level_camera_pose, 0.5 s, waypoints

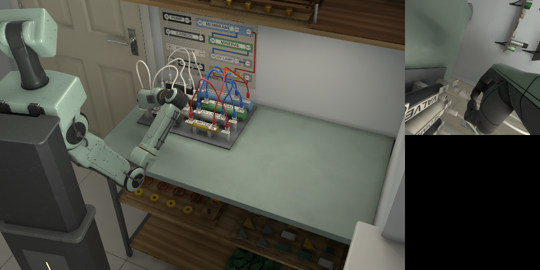R -269 1107 1563, -4 41 91, -99 8 -8, 0, tips 24 45 129, 25 62 131, 8 54 76, -13 52 68. Base. Camera 1249, -3 65 76, 100 4 0
R433777641496541591401508492000t500500500i500500500m500500500r500500500 B500500500

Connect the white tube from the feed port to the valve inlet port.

R433777646488541591403516480001t500512494i502489493m500501498r499501498
